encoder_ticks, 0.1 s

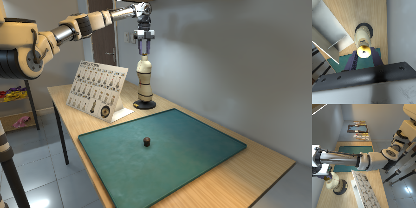R joints -51 106 85 51 -99 -104 89, 833 274 334, 0 0 -100, 100 -1 0, 39. Torso joints 684. Base. Camera 265 -651 447, 54 76 -37, 82 -57 2
1467,3252,3014,2623,921,866,3063,39,684,0,0,2048

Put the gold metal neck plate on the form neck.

1466,3255,3032,2627,907,878,3063,35,684,0,0,2048
